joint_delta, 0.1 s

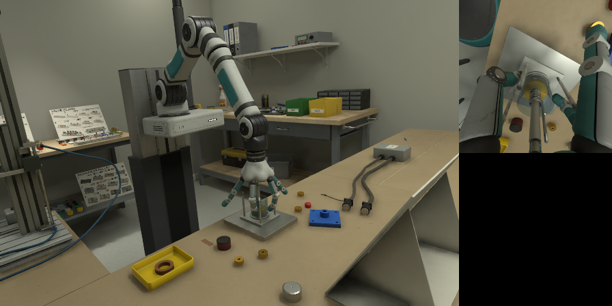R joints 12 50 95 0 35 20, 610 -115 65, 0 0 -100, 85 -53 0, 64, tips 0 -40 147, 108 -35 134, 24 32 147, -23 32 147, -106 -34 136. Torso joints 741. Camera 1165 -801 465, -68 70 -25, 73 68 -8

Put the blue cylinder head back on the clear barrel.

R500477509500514500499t500500500i505498495m500500500r500500500l494498495
